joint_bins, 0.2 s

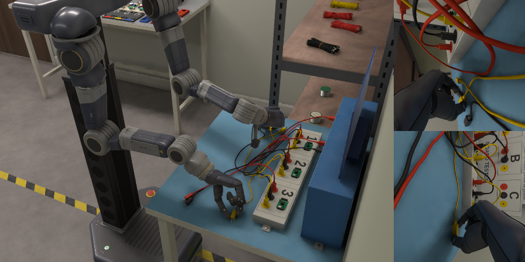R joints -11 4 12 91 -2 -42 -54, 547 -232 14, 43 -51 -75, 77 64 0, 8, tips 15 30 124, 15 62 125, 6 43 74, -10 40 66, -21 40 59. L joints -22 28 -1 62 -53 -93 37, 508 213 13, -32 58 -74, -87 -49 -1, 1, tips 15 -36 123, 16 -60 124, 6 -44 68, -10 -40 61, -20 -40 55. Torso joints 613. Base. Camera 850 -964 896, -39 70 -59, 89 45 -5

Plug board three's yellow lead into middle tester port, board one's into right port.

117 132 124 123 82 121 185 20 128 128 128 129 129 129 128 128 128 128 128 128 128 128 128 128 128 128 128 128 128 128 14 128 130 128 128 127 128 128 128 128 127 127 128 127 127 127 128 128 128 128
